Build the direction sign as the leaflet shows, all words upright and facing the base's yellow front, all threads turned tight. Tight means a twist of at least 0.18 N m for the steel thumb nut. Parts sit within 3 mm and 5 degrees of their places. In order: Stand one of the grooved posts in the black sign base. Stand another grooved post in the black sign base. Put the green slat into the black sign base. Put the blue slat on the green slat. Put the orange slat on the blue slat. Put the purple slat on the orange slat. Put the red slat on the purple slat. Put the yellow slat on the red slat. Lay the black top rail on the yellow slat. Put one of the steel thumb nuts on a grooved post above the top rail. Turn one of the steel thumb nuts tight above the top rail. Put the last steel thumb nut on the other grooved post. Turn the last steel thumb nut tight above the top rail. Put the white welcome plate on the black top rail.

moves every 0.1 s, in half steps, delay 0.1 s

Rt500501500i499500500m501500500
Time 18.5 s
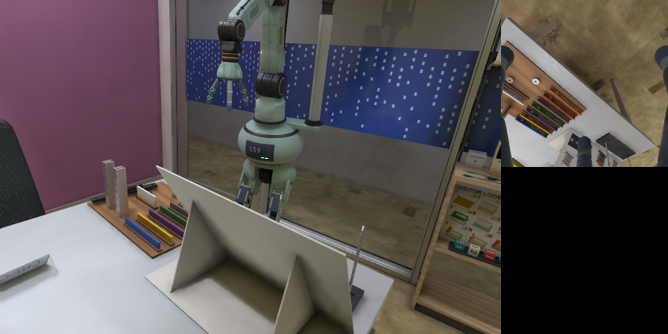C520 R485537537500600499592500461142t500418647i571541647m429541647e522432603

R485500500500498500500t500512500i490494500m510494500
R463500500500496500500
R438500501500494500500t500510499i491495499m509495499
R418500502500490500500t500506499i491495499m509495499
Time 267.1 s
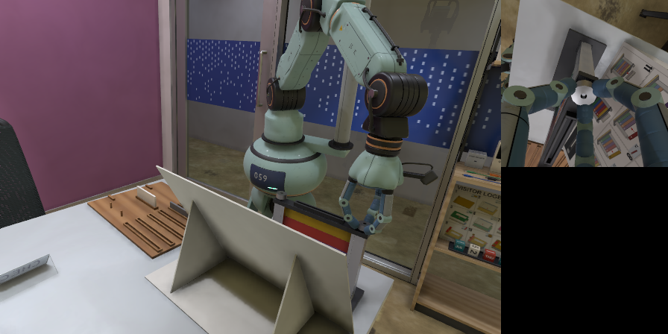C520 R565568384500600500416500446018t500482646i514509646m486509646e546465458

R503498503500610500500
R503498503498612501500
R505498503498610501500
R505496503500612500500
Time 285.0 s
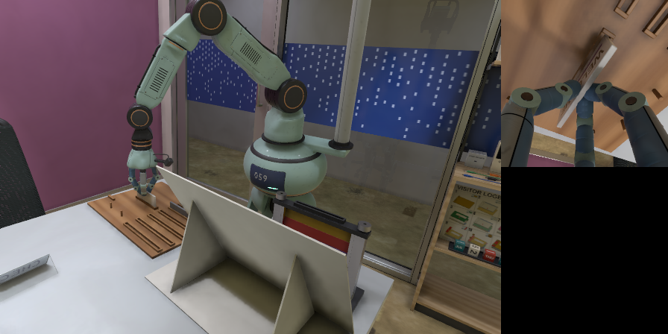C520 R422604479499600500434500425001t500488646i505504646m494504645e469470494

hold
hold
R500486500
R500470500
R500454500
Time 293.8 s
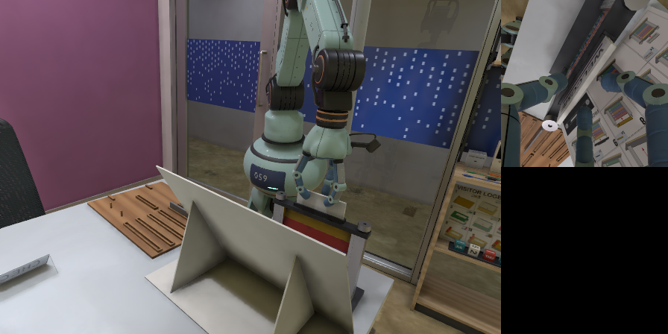C520 R544557398502600501440502420040t500472647i524514646m476514646e535451472

R500416500
R500418500
R499434498
R499458498
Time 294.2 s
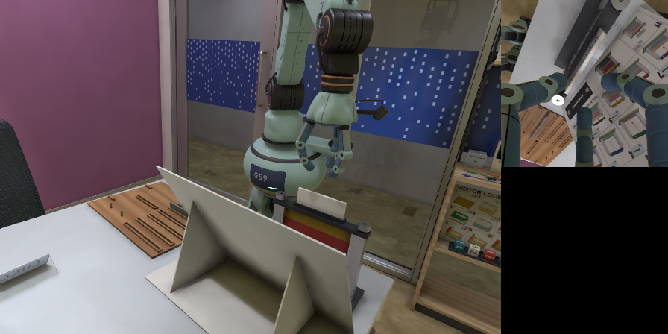C520 R544541398502600501441502420040t500472647i524514646m476514646e535446478

hold
hold
hold
hold
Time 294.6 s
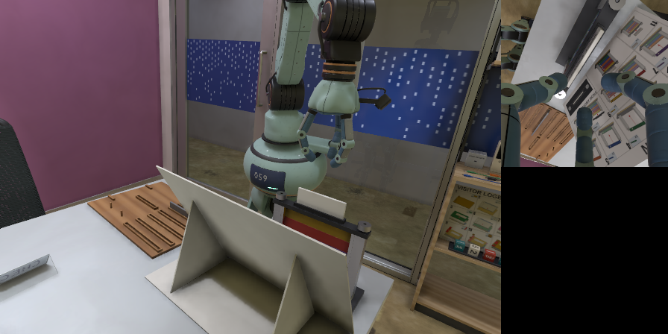C520 R544539398502600501441502420040t500472647i524514646m476514646e535446478

hold
hold
hold
hold
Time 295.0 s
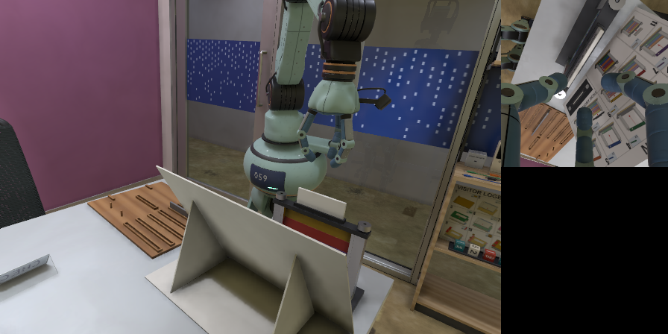C520 R544539398502600501441502420040t500472647i524514646m476514646e535446478

hold
hold
hold
hold
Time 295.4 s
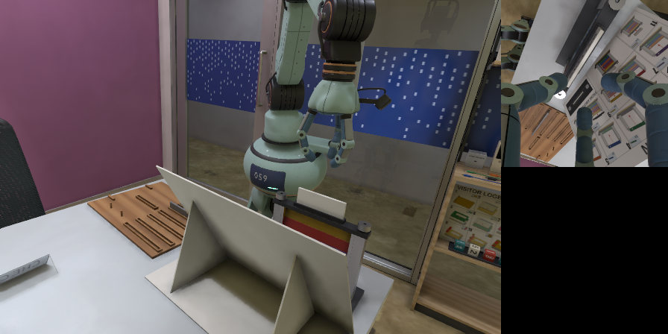C520 R544539398502600501441502420040t500472647i524514646m476514646e535446478

done
